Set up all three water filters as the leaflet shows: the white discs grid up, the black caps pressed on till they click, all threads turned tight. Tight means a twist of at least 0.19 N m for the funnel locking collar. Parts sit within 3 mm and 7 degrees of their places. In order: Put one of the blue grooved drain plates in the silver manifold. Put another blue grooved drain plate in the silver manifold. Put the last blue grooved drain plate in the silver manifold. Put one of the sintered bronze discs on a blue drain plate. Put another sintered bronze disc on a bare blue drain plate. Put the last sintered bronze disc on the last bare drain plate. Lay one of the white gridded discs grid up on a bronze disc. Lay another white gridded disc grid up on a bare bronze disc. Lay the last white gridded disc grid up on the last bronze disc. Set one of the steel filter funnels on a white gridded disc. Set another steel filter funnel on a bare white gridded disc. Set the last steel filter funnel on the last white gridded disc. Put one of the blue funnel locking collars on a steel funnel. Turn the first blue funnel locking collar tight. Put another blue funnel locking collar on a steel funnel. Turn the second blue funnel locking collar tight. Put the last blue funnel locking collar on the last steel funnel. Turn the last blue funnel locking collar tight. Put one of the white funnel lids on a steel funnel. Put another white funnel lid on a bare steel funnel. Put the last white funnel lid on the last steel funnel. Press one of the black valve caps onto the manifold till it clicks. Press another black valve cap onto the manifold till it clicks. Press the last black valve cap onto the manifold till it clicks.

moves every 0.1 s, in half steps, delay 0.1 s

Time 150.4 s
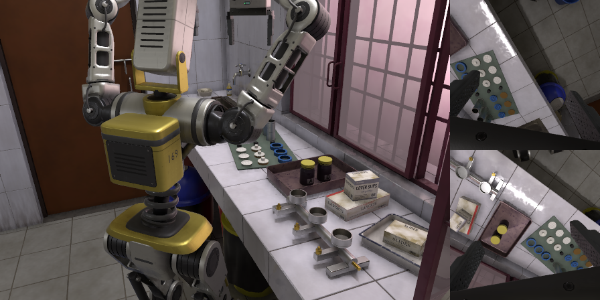C522 R517533537500600500408500539110e548513482 L458530583500600500408500538110e407505542

B504499505
B503500504
B502500502
hold
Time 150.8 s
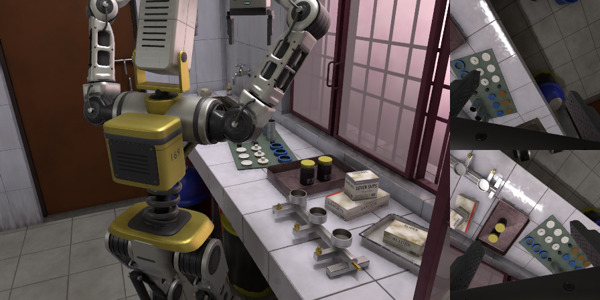C522 R517533539500600500407500538110e549513484 L458530584500600500407500537110e407505543

hold
hold
hold
hold
hold
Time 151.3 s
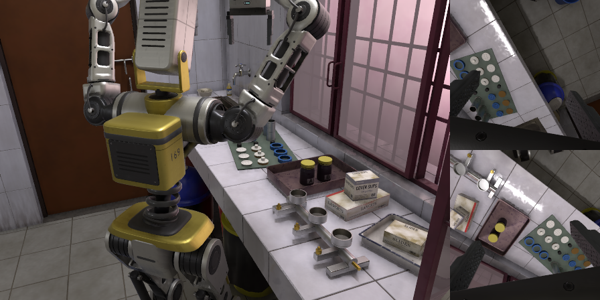C522 R517533539500600500407500538110e549513484 L458530584500600500407500537110e407505543

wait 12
B500500499
B501500495
B502500490
B503500487
B504500487
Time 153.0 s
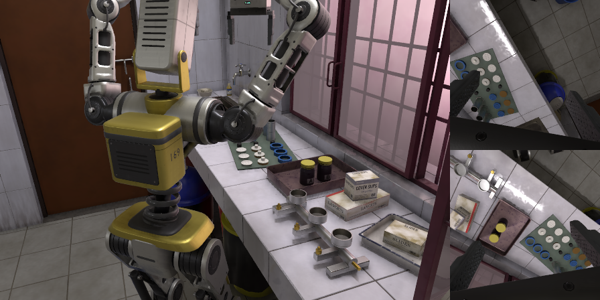C522 R519533538500600500408500540110e549513483 L461530585500600500408500540110e409505545

B503500490
B501500495
hold
hold
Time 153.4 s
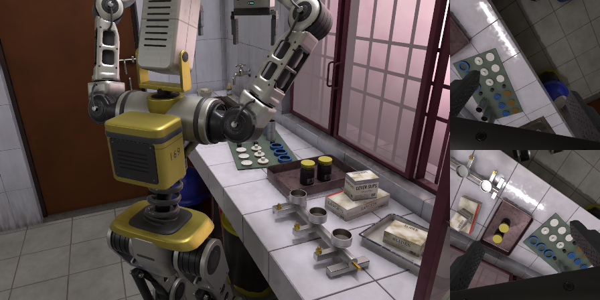C522 R520533538500600500409500542110e550513481 L463530585500600500409500541110e411505546

hold
hold
hold
hold
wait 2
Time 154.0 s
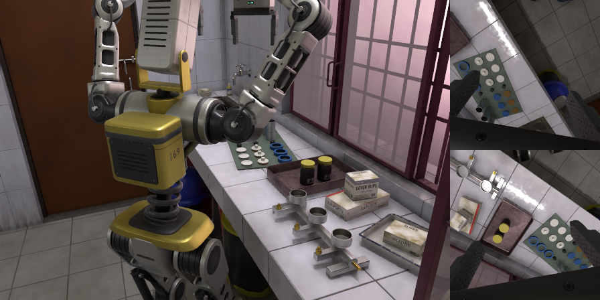C522 R520533537500600500409500542110e550513481 L463530585500600500409500541110e410505546

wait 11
B500500498
B500500490
B500500476
L502500500 B500500461
R502500498 B500500447
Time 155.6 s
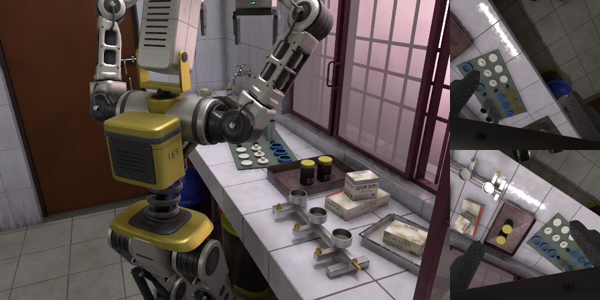C522 R523533533500600500412500547110e549513475 L469530585500600500412500547110e415505549

R502500498 B500500437
L502500498 B500500430
B500500427
L502500500 B500500427
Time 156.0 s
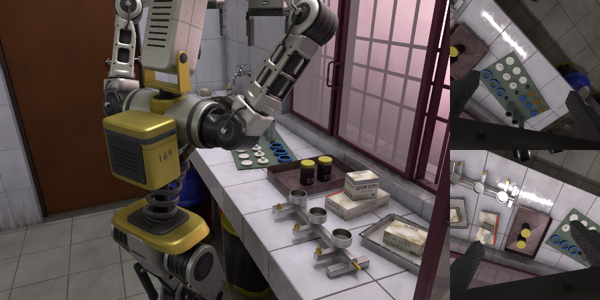C522 R531533518500600500423500564110e545513456 L489530579500600500423500564110e428505555

B500500431
R500500500 B500500438
L498500500 B500500448
B500500461
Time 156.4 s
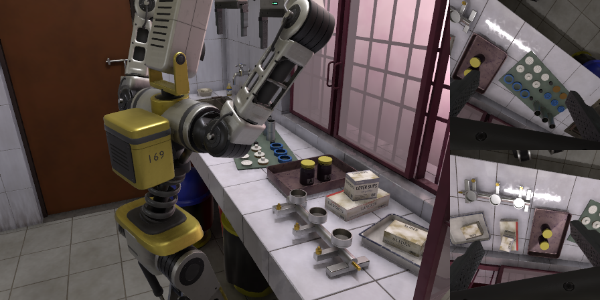C522 R536533502500600500436500577110e538513439 L506530570500600500436500577110e442505558

B500500476
L498500502 B501500490
R499500504 L496500503 B510500499
L498500502 B522500501
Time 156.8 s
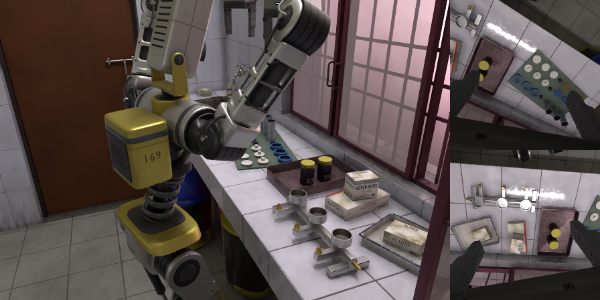C522 R537533499500600500440500580110e537513436 L510529568500600500440500580110e446505560

R505502505 B528500501
B521500500
B509500497
B500500487
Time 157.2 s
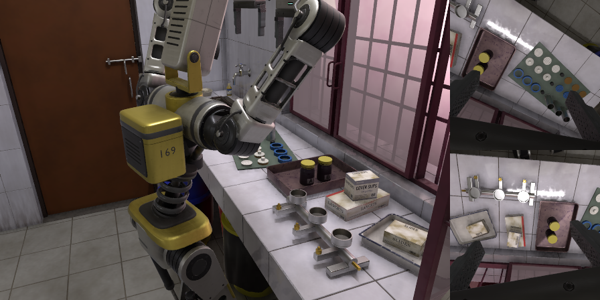C522 R546534506499600499440500580110e544513442 L519530575500600500440500580110e453505565

B498500473
R502500498 B499500458
L506502501 B500500446
B500500437
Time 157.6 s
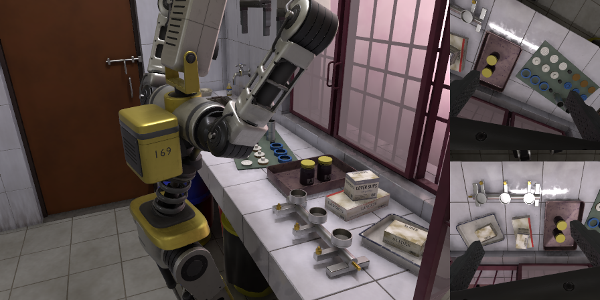C522 R546534495500600500449500586110e538513432 L527530567500600500449500586110e461505565

B500500430
L500500498 B500500426
B500500426
B500500430
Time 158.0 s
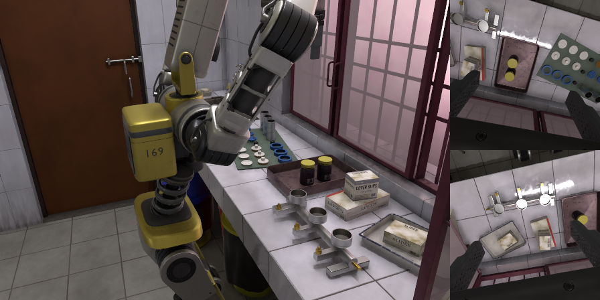C522 R545533477500600500469500595110e524513417 L541530551500600500469500595110e477505563

B500500437
B500500447
B500500459
B500500473
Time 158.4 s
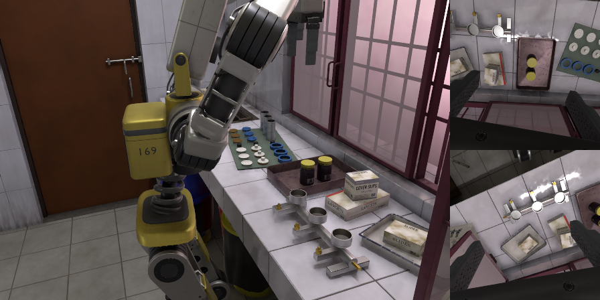C522 R541533463500600500485500599110e511513407 L550530537500600500484500599110e488505559

L498500502 B500500488
R500500502 L499500504
hold
hold
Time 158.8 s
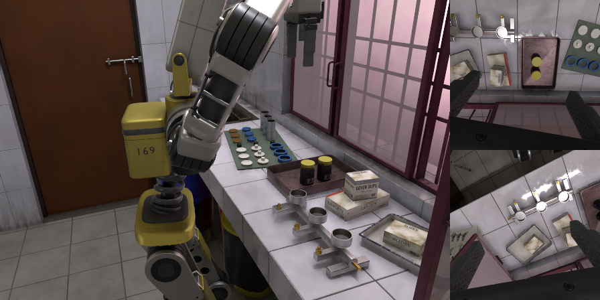C522 R541533462500600500487500599110e509513407 L551530536500600500486500599110e490505559

hold
hold
R500510500e500510500 L500510500e500510500
R500524500e500526500 L500524500e500526500
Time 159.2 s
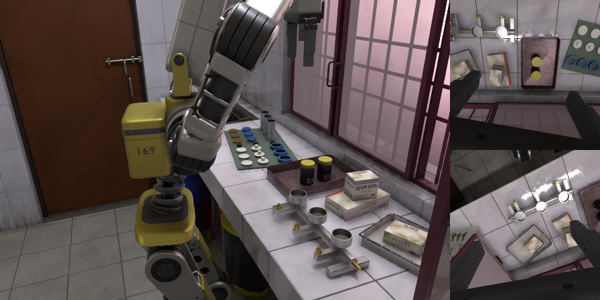C522 R541534462500600500487500599110e509513407 L551530535500600500487500599110e490506559

R500538500e500538500 L500538500e500538500
R500544500e500542498 L500544500e498542500
R500542500e500542500 L500542500e500542500
R500528500e500532502 L500528500e502534498
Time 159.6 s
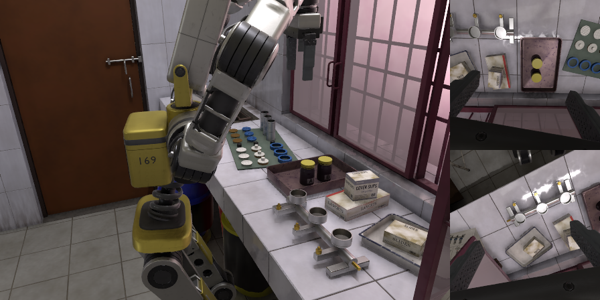C522 R541543462500600500487500599110e509522406 L551539535500600500487500599110e489514559

hold
L500502500
hold
hold
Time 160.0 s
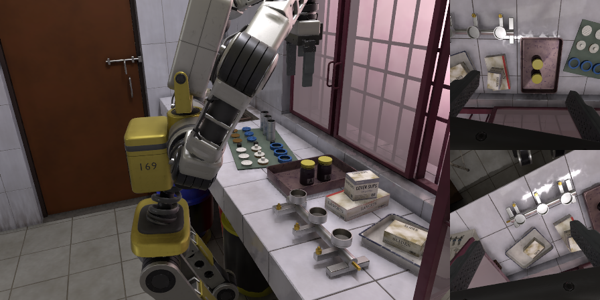C522 R541544462500600500487500599110e509524407 L551541535500600500487500599110e490516559

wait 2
L503502504500498500500
L508508509496494501500
L515516515494488501500e515510526
L523524522493482503500e523516536
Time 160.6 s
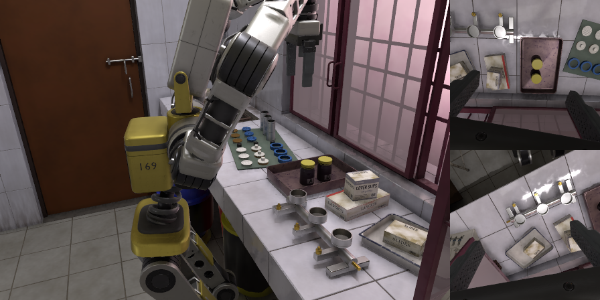C522 R541544461500600500487500599110e509524407 L552542537500600498483502599110e491517561

L528530531489476504500e527522546
L534538538487470505500e529530556
L537548546485464505500e532540563
L541556553483458507500e532548571
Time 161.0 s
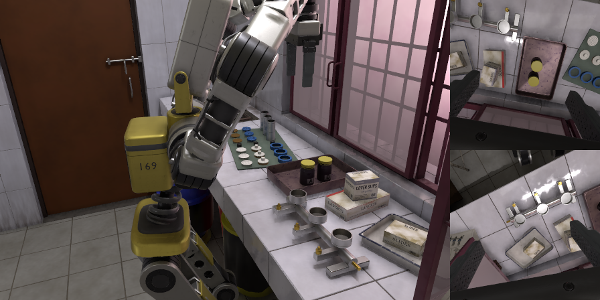C522 R541544461500600500487500599110e509524407 L558549544498599490465509593110e497523573

L542564563481452510500e531558578
L544574571479444510500e526568583
L541582580480438512500e518578584
L537590587478430514500e510586586
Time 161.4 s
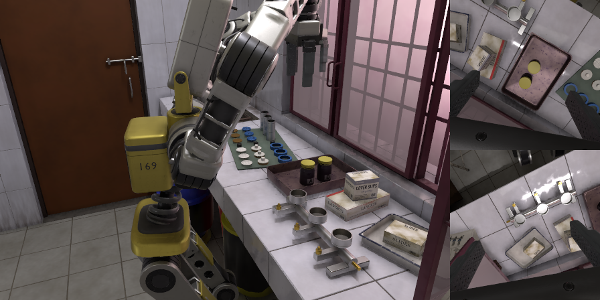C522 R541544462500600500487500599110e509524407 L567563558498597475432517571110e503537590

L530598596479424516500e498596586
L522604606481418518500e485598580
L512608616483414517500e469598575
L499610624485410519500e458598569
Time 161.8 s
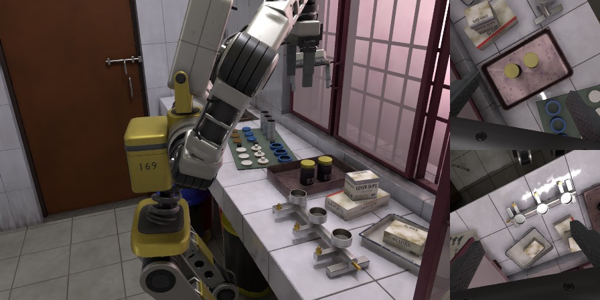C522 R541544462500600500487500599110e509524407 L573585579505592461403514520110e500558607

L482610632486406521500e442592562
L467606637490404522500e432584551
L451600641492404522500e422572541
L435592642496406521500e415562532
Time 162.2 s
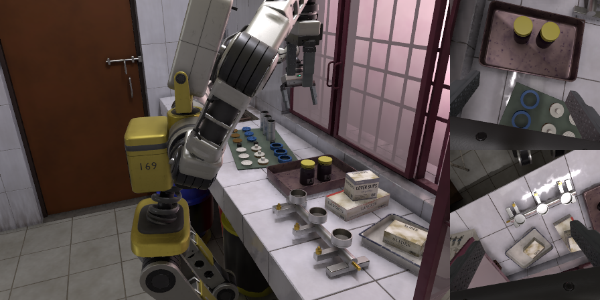C522 R541544462500600500487500599110e509524407 L566610611520590462417495444110e486576618

L420582639500408520500e413548525
L409568635504410520500e412532517
L402554626505416517500e412522508
L399538615507424513500
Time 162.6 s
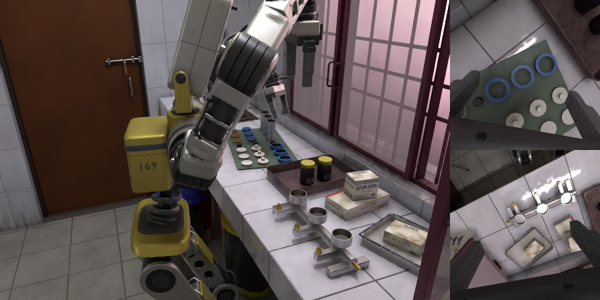C522 R541544462500600500487500599110e509524407 L547625640528594479470488405110e467584622

L402526604510430510500
L407514591512438510500e436500496
Re499496496 L415506577512448508500e446492494
L426500561509458506500e455490490
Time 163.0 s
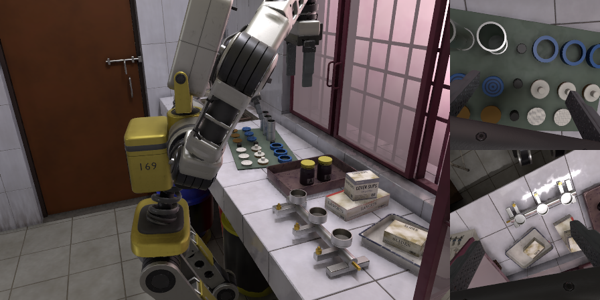C522 R541544462500600500487500599110e509523406 L530629658527596497513494401110e453584621

L441496546509468504500e468492492
L461494532507478503500e480492494
L477496519504488501500
R500500500
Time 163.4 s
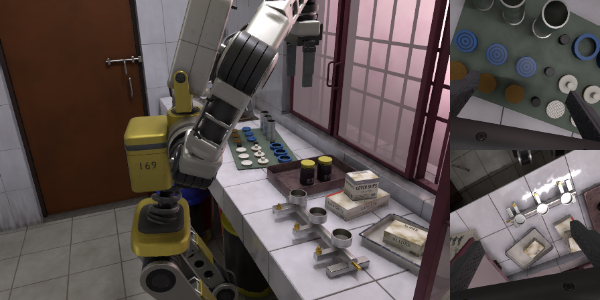C522 R541544461500600500487500599110e509524407 L518628667524597508534499406110e448583620

hold
hold
L513512493
L526526489500500502460
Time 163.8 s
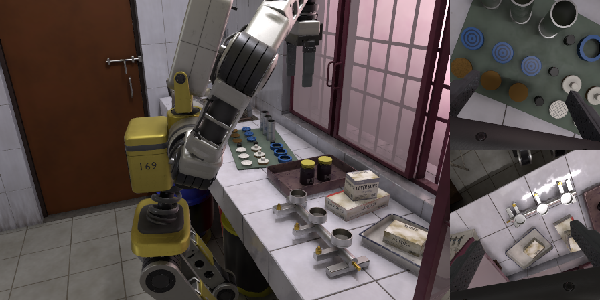C522 R541544462500600500487500599110e509524407 L518628667524597509534500406110e448583620

L532554486500500502460
L526580489500500500460
L515594493500500498480
L507594497
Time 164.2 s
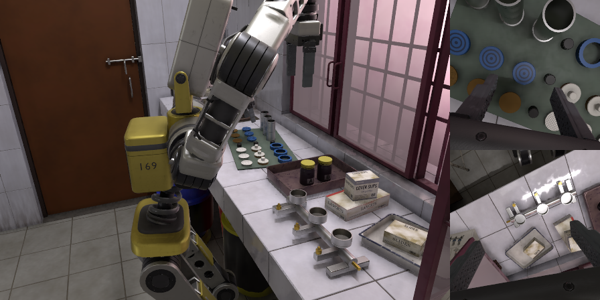C522 R541544461500600500487500599110e509524407 L524641665523597509534500406057e451583620

L502576500500500500500
L500552500
L500526500
hold
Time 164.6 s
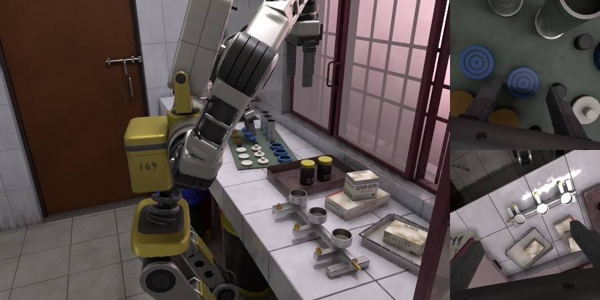C522 R541544462500600500487500599110e509524407 L524656664523597509534500406057e454584621

hold
hold
L498508500
L498518502
L500522502
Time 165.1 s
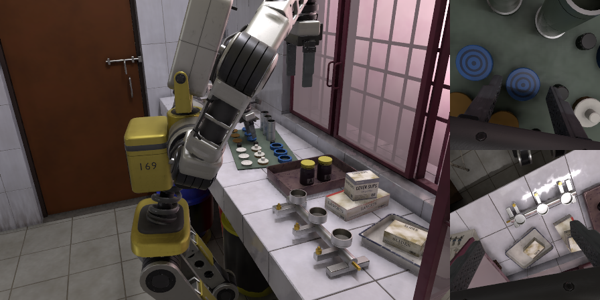C522 R541544461500600500487500599110e509524407 L524657664523597509534500406057e454585621

L500518502
L500510500
L500504500
hold
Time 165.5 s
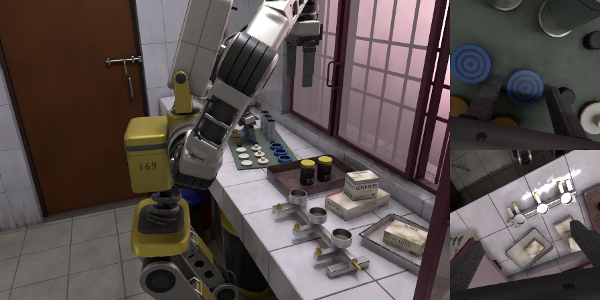C522 R541544462500600500487500599110e509524407 L524660665523597509534500406057e455585621

L500500500500500500483
hold
hold
hold
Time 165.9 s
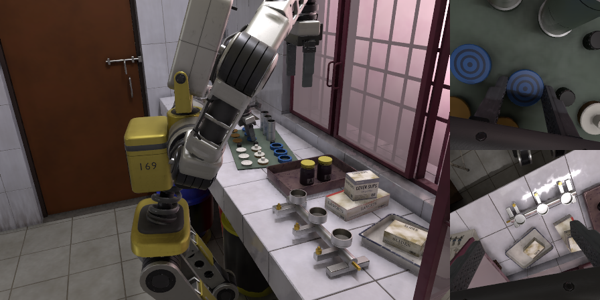C522 R541544462500600500487500599110e509524407 L524660665523597509534500406044e455585621

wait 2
L500482500
L500460500
L499432496
L500412492
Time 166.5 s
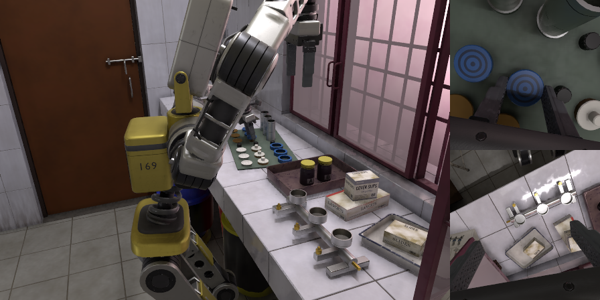C522 R541544462500600500487500599110e509524407 L524653665523597509534500406044e453584621

L505404475
L512410455
L516430434500506500500e484502499
L519452419498514500500
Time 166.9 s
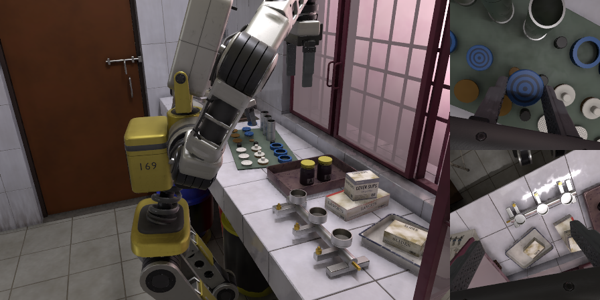C522 R541544461500600500487500599110e509524407 L526634656524597509533501406044e448583620

L521474405498520500500
L523490396498524500500
L524498392500522500500
L526500389500520500500
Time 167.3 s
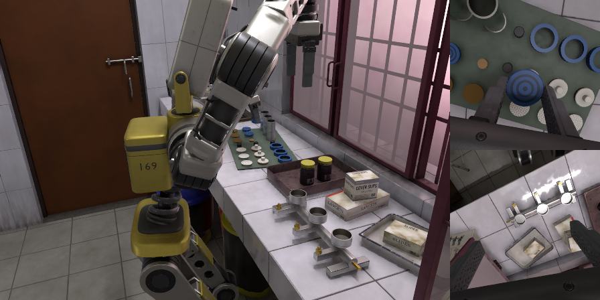C522 R541544462500600500487500599110e509524407 L530630637524597505520500402044e447582619

L524502390498518500500
L524502392498518500500
L524500392498518500500
L524500392498518500500
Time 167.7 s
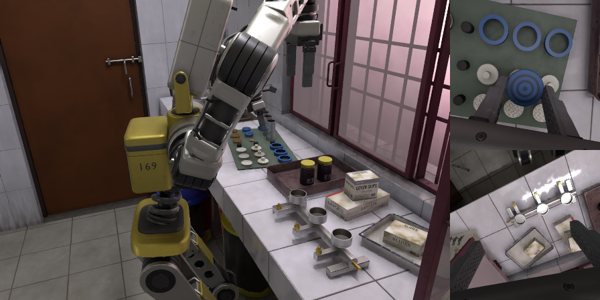C522 R541544462500600500487500599110e509524407 L536630614525597502507501400044e452583620

L524500392498518500500
L524500392500518500500
L524502392500518500500
L522500392500518500500
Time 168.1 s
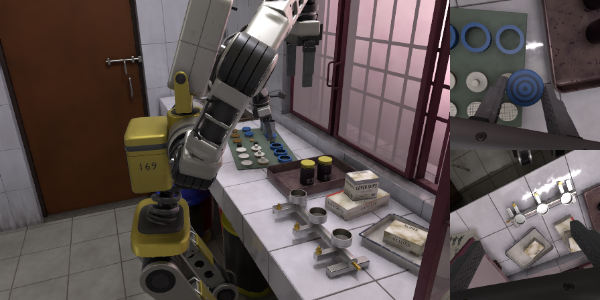C522 R541544462500600500487500599110e509524407 L542631588525597498492500400044e465586622

L523500394498518500500e586510494
L525500394498518500500e593508487
L524500392500518500500e600508479
L522500392500518500500e604508468
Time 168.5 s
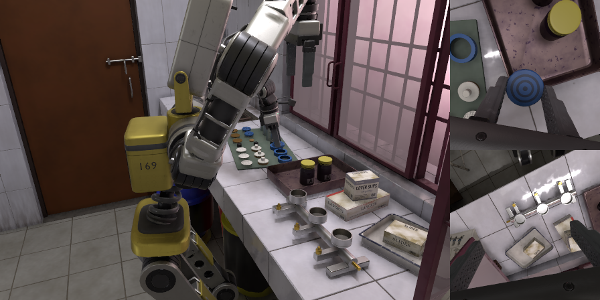C522 R541544462500600500487500599110e509524407 L546631568524597495480500402044e484588619

L524500392500518500500e603506462
L525500394500518500500
L522500392498518498500
L522500392498516498500
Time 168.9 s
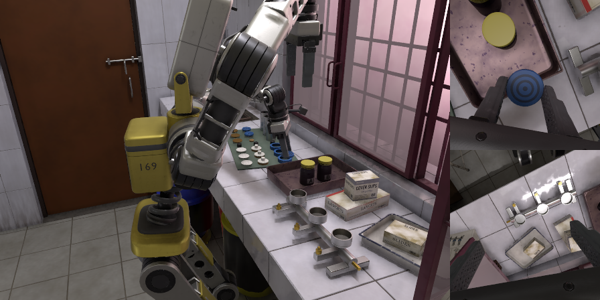C522 R541544462500600500487500599110e509524407 L551631545523597493467500405044e506590609

L522500392500516500500
L524498392500518500500
L524498392500518500500
L523500394498518498500
